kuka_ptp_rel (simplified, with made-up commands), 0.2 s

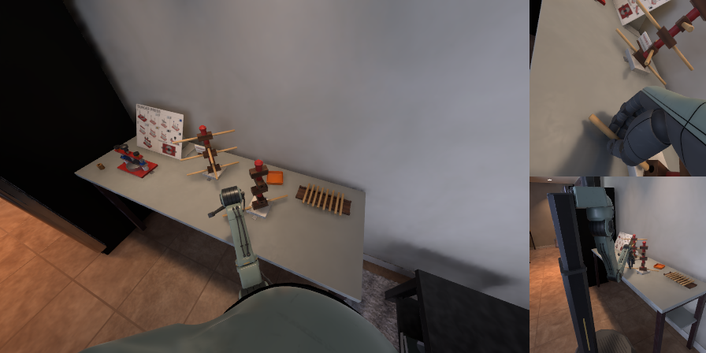R joints -41 15 105 -3 -88 -9, 497 363 41, 2 -17 -99, 68 72 -11, 7, tips 20 43 148, 31 70 149, 8 69 150, -14 51 68. Torso joints 596. Base. Head 23 46. Camera 104 32 798, 64 27 -72, 39 -92 0

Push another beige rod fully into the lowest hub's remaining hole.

PTP_REL {A1 0.83, A2 0.24, A3 -0.09, A4 1.48, A5 -0.32, A6 -1.82}
GRIP(0.0)
